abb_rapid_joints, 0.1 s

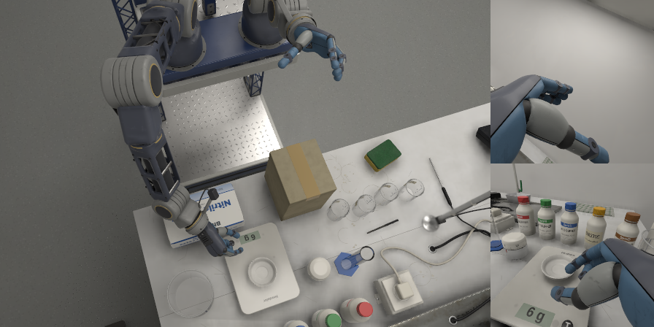R joints 27 57 13 100 108 40 -103, 792 -144 102, 13 71 -69, 99 -9 9, 14, tips 13 21 105, 13 58 105, 5 36 62, -9 34 56. L joints -11 -12 3 147 10 -66 72, 605 41 566, 75 -64 17, -56 -75 -36, 81, tips 13 10 103, 18 -89 104, 3 -89 105, -11 -90 102. Torso joints 683. Camera 978 -234 1192, -34 15 -93, 32 95 4
T_ROB_R: MoveAbsJ [26.7,57.2,13.1,100.1,108.2,40.0,-103.3], vmax, fine, tool0;
T_ROB_R: g_MoveTo 13.6;
T_ROB_R: Set_thumb [12.5,20.9,104.6];
T_ROB_R: Set_index [12.8,57.7,105.2];
T_ROB_R: Set_middle [5.3,36.5,62.4];
T_ROB_R: Set_ring [-8.5,34.0,55.6];
T_ROB_L: MoveAbsJ [-10.5,-12.1,2.6,146.7,9.7,-65.7,72.1], vmax, fine, tool0;
T_ROB_L: g_MoveTo 80.6;
T_ROB_L: Set_thumb [12.6,10.3,103.3];
T_ROB_L: Set_index [17.8,-89.0,104.3];
T_ROB_L: Set_middle [3.3,-89.5,105.3];
T_ROB_L: Set_ring [-10.6,-90.1,102.1];
Set_torso [682.9];

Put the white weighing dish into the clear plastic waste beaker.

T_ROB_R: MoveAbsJ [24.7,59.8,13.4,96.7,109.4,38.6,-103.2], vmax, fine, tool0;
T_ROB_R: g_MoveTo 13.7;
T_ROB_R: Set_thumb [13.1,20.8,104.6];
T_ROB_R: Set_index [12.7,58.0,105.2];
T_ROB_R: Set_middle [5.0,36.5,63.0];
T_ROB_R: Set_ring [-8.6,34.0,55.7];
